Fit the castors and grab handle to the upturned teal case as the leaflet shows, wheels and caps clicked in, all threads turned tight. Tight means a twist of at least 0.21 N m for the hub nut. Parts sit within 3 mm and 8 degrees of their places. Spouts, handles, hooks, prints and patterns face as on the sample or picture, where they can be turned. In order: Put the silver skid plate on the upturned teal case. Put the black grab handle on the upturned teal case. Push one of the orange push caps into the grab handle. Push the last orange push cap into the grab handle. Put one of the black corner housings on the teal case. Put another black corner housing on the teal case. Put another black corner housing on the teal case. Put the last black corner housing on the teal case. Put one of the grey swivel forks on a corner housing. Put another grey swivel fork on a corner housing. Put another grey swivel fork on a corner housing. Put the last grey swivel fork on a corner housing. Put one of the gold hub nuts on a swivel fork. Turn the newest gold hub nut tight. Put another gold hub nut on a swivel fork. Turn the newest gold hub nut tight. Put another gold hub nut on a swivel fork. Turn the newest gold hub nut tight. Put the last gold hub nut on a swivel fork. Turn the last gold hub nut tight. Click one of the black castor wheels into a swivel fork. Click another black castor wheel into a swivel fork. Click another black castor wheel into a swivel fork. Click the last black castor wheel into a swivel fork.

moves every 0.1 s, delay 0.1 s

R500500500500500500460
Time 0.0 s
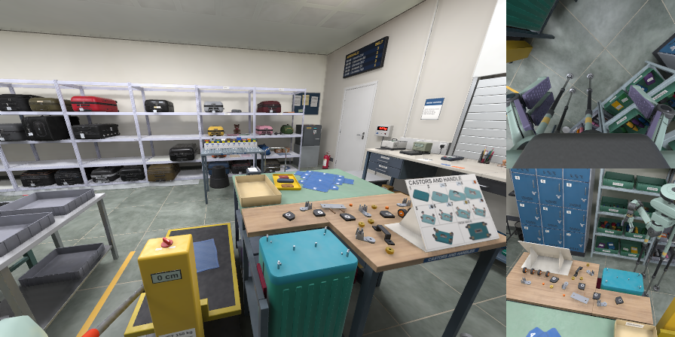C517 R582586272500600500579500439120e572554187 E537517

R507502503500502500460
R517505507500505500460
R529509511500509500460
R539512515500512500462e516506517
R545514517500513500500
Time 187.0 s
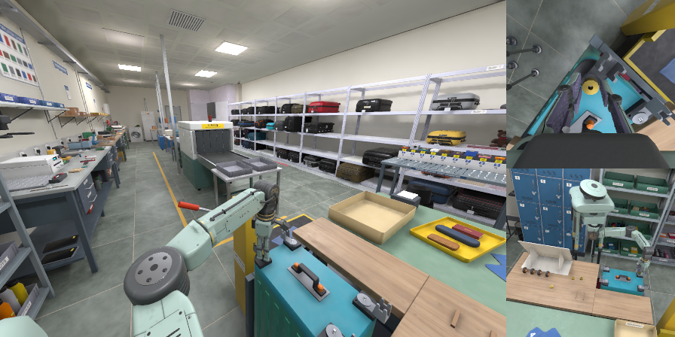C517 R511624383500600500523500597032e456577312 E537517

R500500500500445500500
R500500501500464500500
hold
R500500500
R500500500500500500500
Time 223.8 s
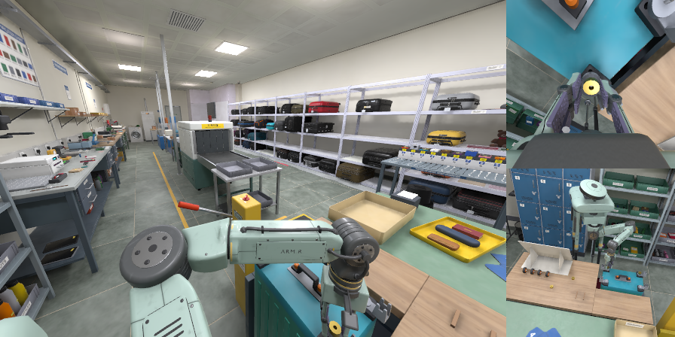C517 R549624322500600500598500478032e459563310 E537517

R500500499500443500500
R500500500500444500500e499505502
R500500500500448500483
R501500500500467500500
R501500501500491500500
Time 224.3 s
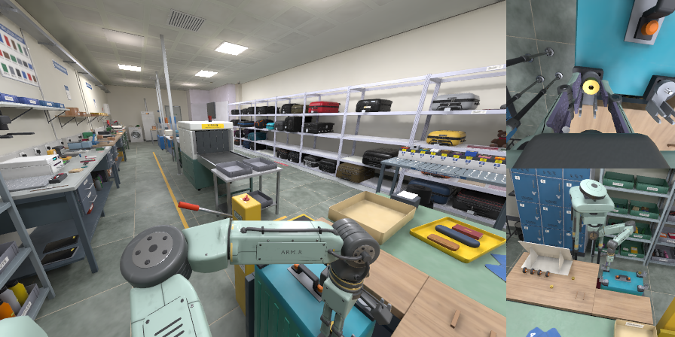C517 R549624322500600500578500562032e460563310 E537517

R501500501500521500500
R500500500500544500500
R500500500500554500500
R500500500500556500500e500522507
R500500500500557500500
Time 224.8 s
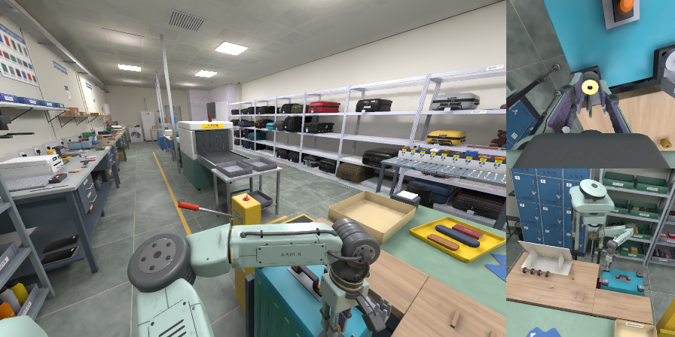C517 R550624322500600500598500518025e460569313 E537517

R500500500500556500500e501520506
R500500500500557500500
R500500500500557500500e501513504
R499500500500557500500e500501500
R499500500500557500500e501500500
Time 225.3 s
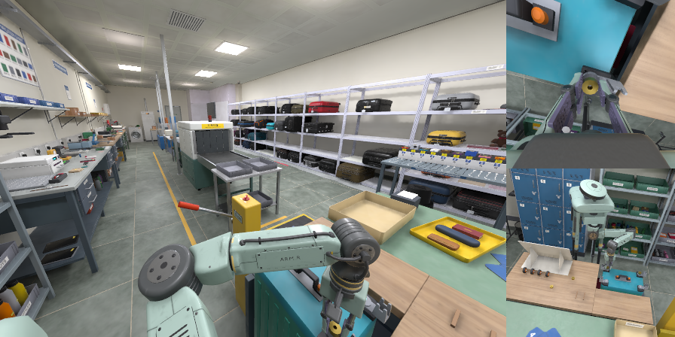C517 R550624322500600500568500426025e461578316 E537517

R499500500500556500500e499498499
R500500500500557500500e499497499
R500500500500557500500e500504501
R500500500500556500500e498498499
R500500500500557500500e498497499
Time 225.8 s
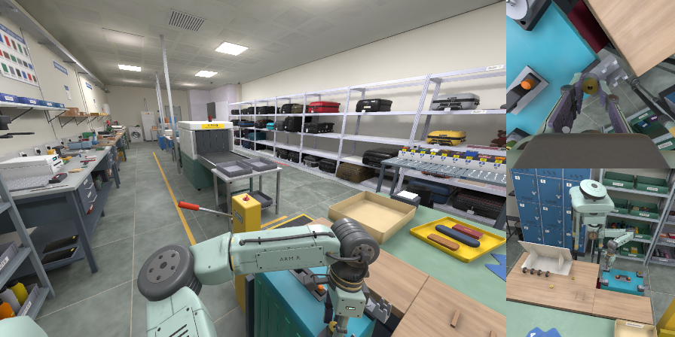C517 R549624322500600500475500403025e461578316 E537517

R500500500500557500500e500500500
R500500501500557500500e498498499
R500500501500553500510
R501500501500534500507e501505502
R501500500500509500500
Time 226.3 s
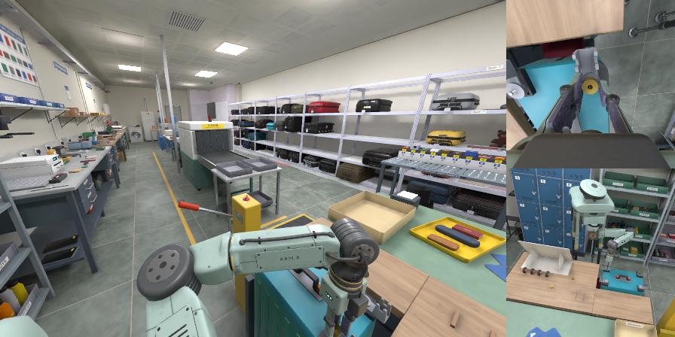C517 R549624322500600500409500458027e460578316 E537517

R500500500500479500500e499490497
R500500500500457500500
R500500501500445500500e498480494
R500500500500444500500
R499500500500443500500e498478492
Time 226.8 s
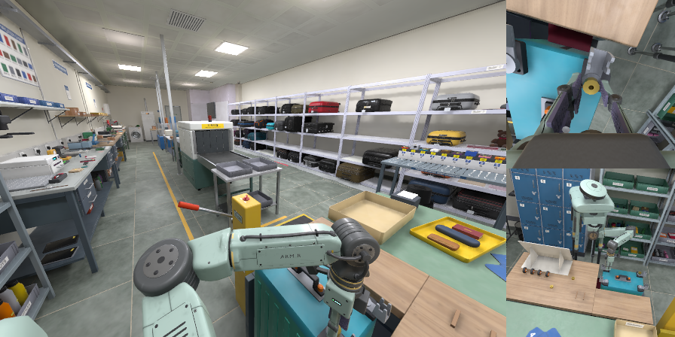C517 R550624322500600500439500421032e460574314 E537517

R499500500500443500500
R499500500500444500500e499478491
R500500500500444500500
R500500500500444500500e499493497
R500500500500443499500e499502500
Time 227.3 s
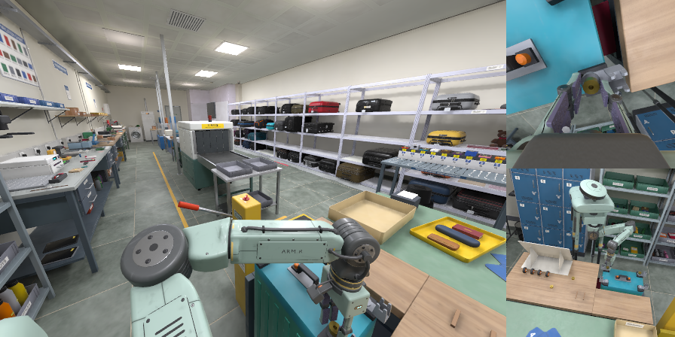C517 R549624322500600500534500406032e460562310 E537517

R500500500500444499500e498506501
R500500500500444500500
R500500499500444500500e500500500
R499500500500443500500
R500500500500443500500e499505502
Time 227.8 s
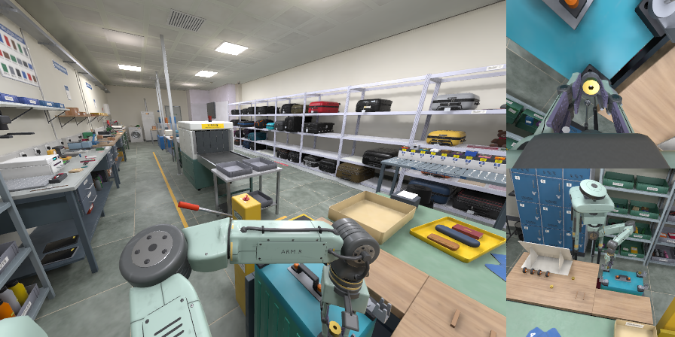C517 R549624322500600500597500478032e460562310 E537517

R500500500500443500500
R501500499500443500500e501503502
R500500499500447500500e499501500
R500500500500466500500
hold
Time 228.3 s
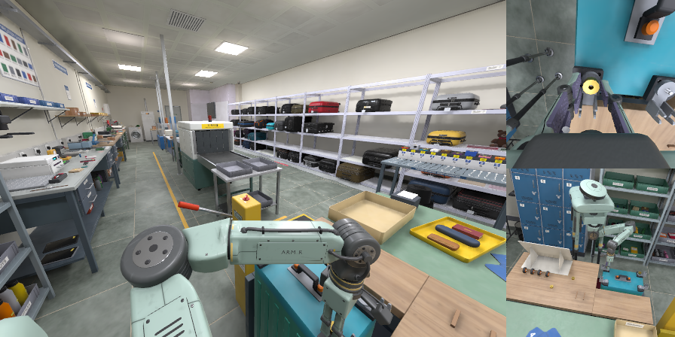C517 R549624322500600500578500563032e460563310 E537517

hold
hold
R501500500500501499483
R501500501500505499500
R500500501500523500500
R500500500500543501500
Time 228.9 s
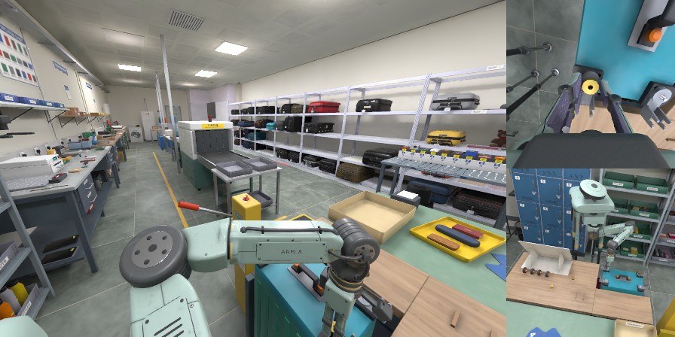C517 R550624322501600500572499569028e459563310 E537517

R500500499500554500500e501521508
R500500499500557500500
R500500499500557500500
R500500499500557500500e502519506
R500500499500556500500
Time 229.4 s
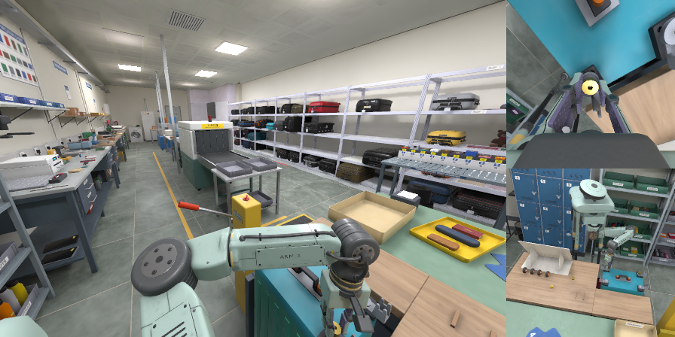C517 R550624322500600500599500488025e460574314 E537517

R500500499500556500500e501506502
R499500500500557500500e501500500
R499500500500556500500e502503501
R499500500500557500500e500497499
R499500500500557500500e500497499
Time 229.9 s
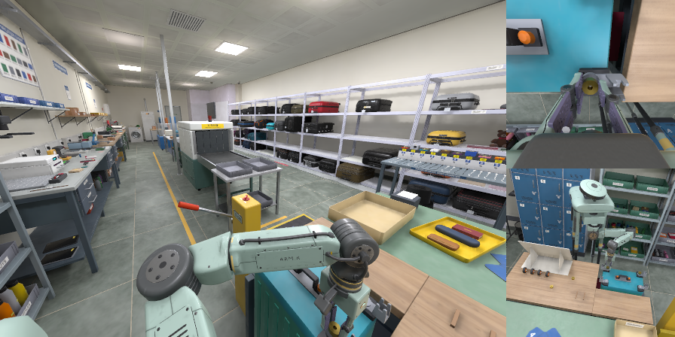C517 R550624322500600500543500410025e460578316 E537517

R499500500501557500500
R499500500501556500500e501501500
R499500500501557500500e500497499
R499500500501556500500e501500500
R499500501501556500500e499498499
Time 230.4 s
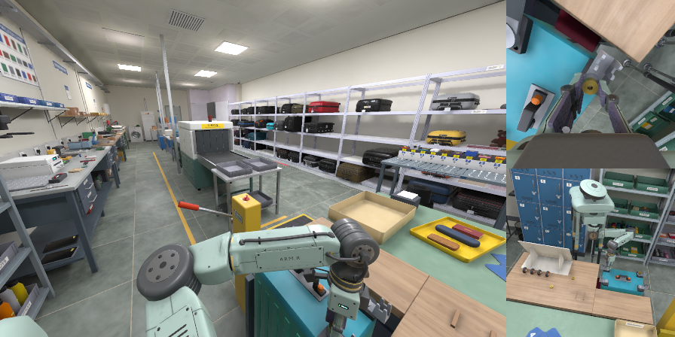C517 R549624322500600500447500416025e460578315 E537517

R500500501500554500510e499500500
R500500501500534500507
R501500501500509500500
R501500501501479500500
R501500500501457500500e499485496
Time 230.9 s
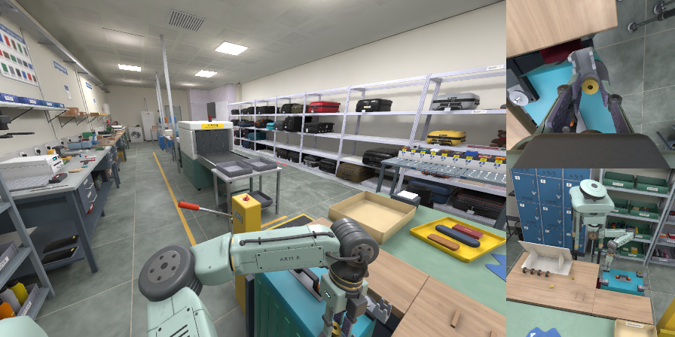C517 R549624322500600499405500469032e461579316 E537517

R500500500500446500500e497478493
R500500500500443500500
R499500500500443499500e497481492
R499500500500443499500
R499500500500443500500e499477491
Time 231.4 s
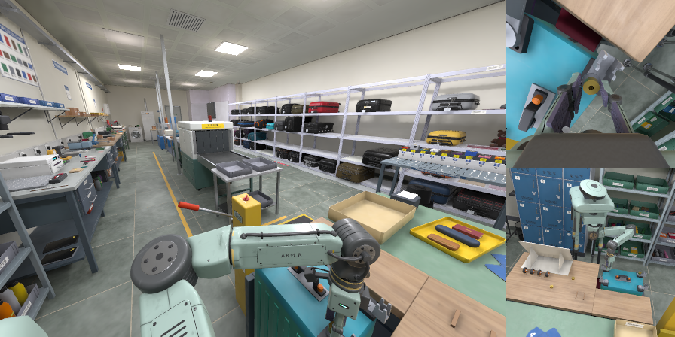C517 R550624322500600500456500410032e460570313 E537517

R500500500500445500500
R500499500500444500500e500494498
R500500500499444500500
R500500500500444500500e499503501
R499500500500444500500
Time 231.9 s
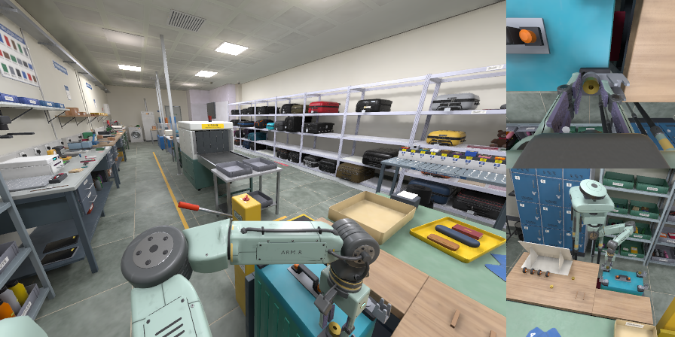C517 R549624322500600500561500421032e460563310 E537517

R500500499500444499500e499506501
R500500500500443500500
R500500499500443500500e500502501
R500500500500444500500e500500500
R500500499500443500500e498504501
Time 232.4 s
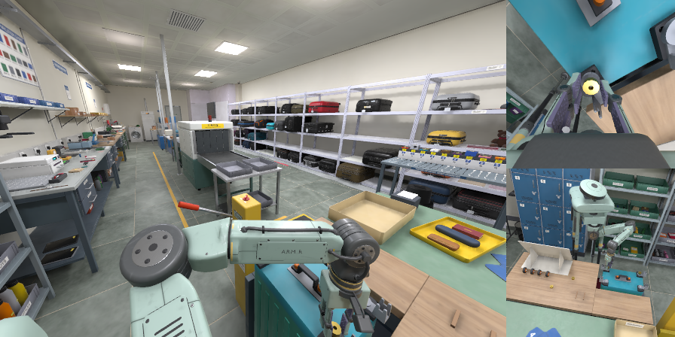C517 R549624322500600500600500508032e460562310 E537517

R500500500500447500483e500502501
R501500500500467500500
R501500501500491500500
R500500500500521500500
R500500500500543500500
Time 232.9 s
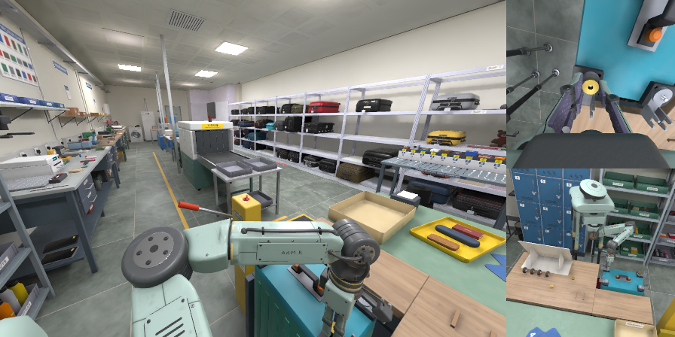C517 R550624322500600500571500570026e460564311 E537517

R500500500500555500500e501522508
R501500500500557500500
R501500500500557500500e502520507
R500500500500493500500
hold
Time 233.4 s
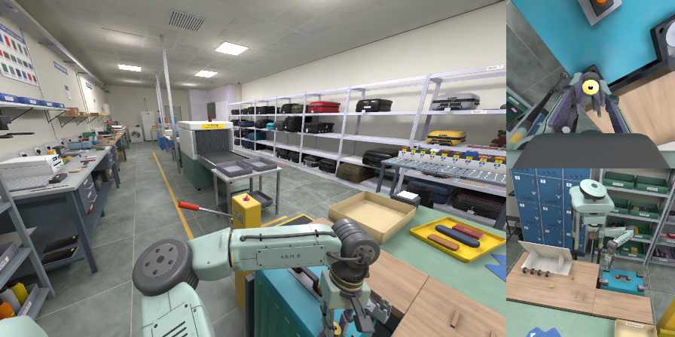C517 R550624322500600500600500491026e460574314 E537517

hold
hold
hold
R500499499499506500500
R501498498499514500500
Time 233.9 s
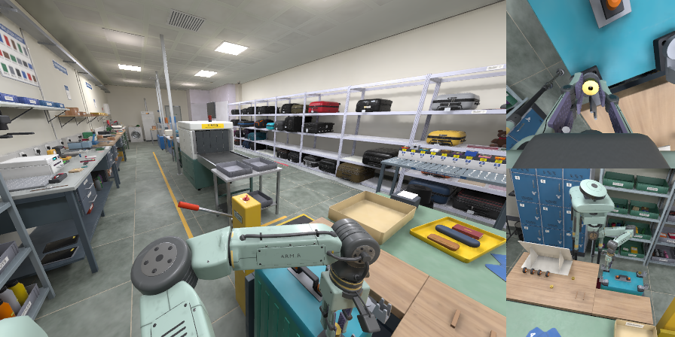C517 R549624322500600500599500514025e460572314 E537517

R501498498499519499500e500504501
R501498499500522499500
R500499498500521500500
R500499498500520500500
R500499499499514500500
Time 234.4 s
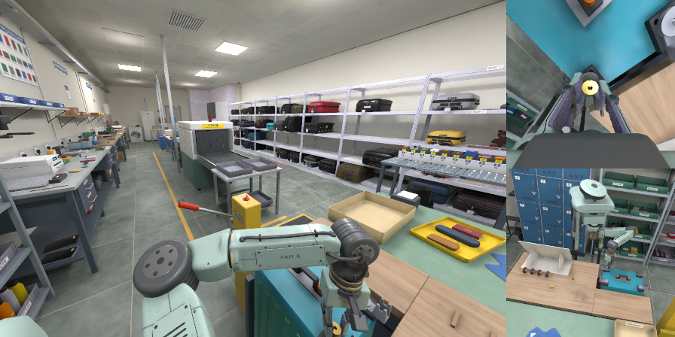C517 R550624322500600500599500488026e460574314 E537517

R500499499
hold
hold
hold
R500498499500500500510
R500498499500500500508
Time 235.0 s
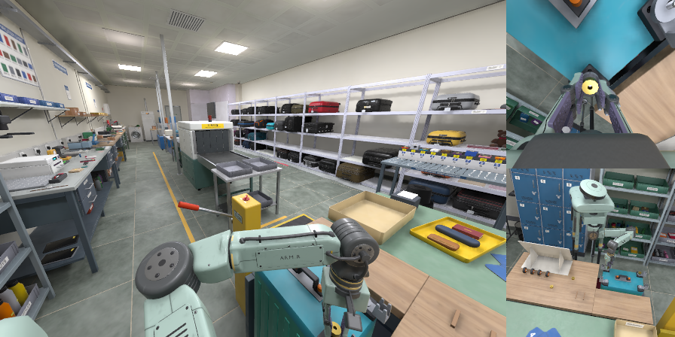C517 R550624322500600499597500474025e460576315 E537517

R500499500
hold
hold
hold
R500486500
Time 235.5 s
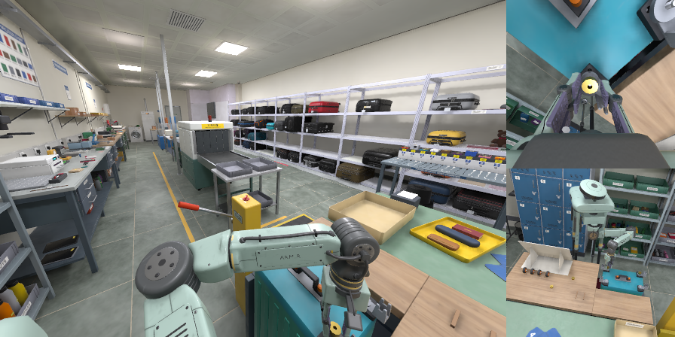C517 R550624322500600499597500474033e460576315 E537517

R502474499500500500511
R514471494500498500500
R527477487500497500500e528478510
R541487482500495500500e538477514
R548496479500494500500e546480516
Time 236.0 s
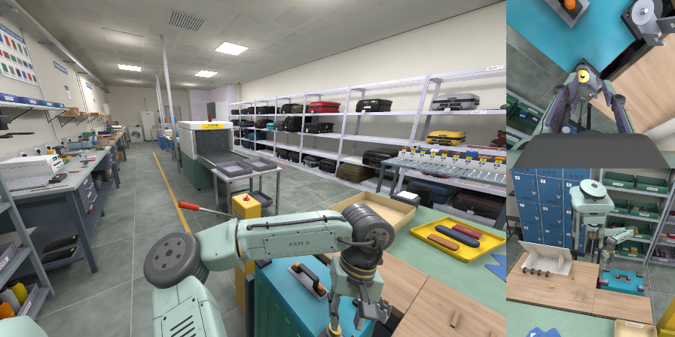C517 R555614319500600499597500476044e466569317 E537517

R551500477500494500500e551484516
R552500476500494500500e554484513
R552500476500494499500e554486509
R552500477500494499500e555491507
R552500477500494499500e558505509
